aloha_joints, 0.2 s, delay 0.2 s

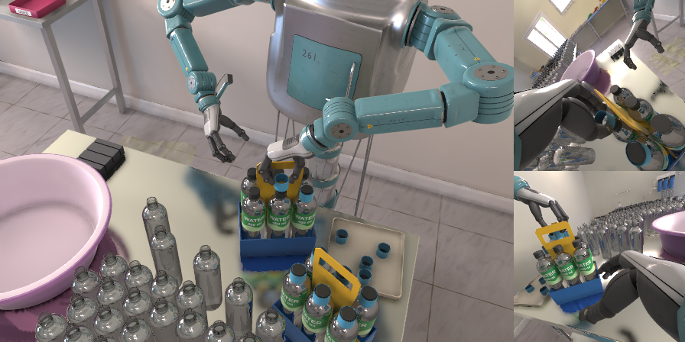R joints 28 69 -68 123 30 -8 89, 345 -132 166, -9 81 -57, 99 11 0, 77, tips 15 1 124, 22 93 125, 4 92 125. L joints 101 38 -107 102 97 -40 -5, 470 73 264, 0 0 -100, -41 91 0, 28, tips 15 -25 124, 21 -67 125, 4 -68 126. Torso joints 442. Base. Camera 1123 385 1003, -61 -36 -71, -52 85 2
[1.760, 0.657, -1.875, 1.775, 1.695, -0.692, -0.091, 0.29, 0.015, -0.025, 0.124, 0.021, -0.067, 0.125, 0.004, -0.068, 0.126, 0.497, 1.204, -1.188, 2.151, 0.522, -0.143, 1.545, 0.80, 0.015, 0.001, 0.124, 0.022, 0.093, 0.125, 0.004, 0.092, 0.125, 0.442, 0.000, 0.000, 0.000]

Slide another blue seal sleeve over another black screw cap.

[1.754, 0.654, -1.877, 1.774, 1.686, -0.685, -0.088, 0.13, 0.015, -0.030, 0.123, 0.021, -0.066, 0.125, 0.005, -0.065, 0.125, 0.497, 1.205, -1.189, 2.151, 0.522, -0.142, 1.545, 0.81, 0.015, 0.000, 0.124, 0.022, 0.093, 0.125, 0.004, 0.093, 0.125, 0.442, 0.000, 0.000, 0.000]
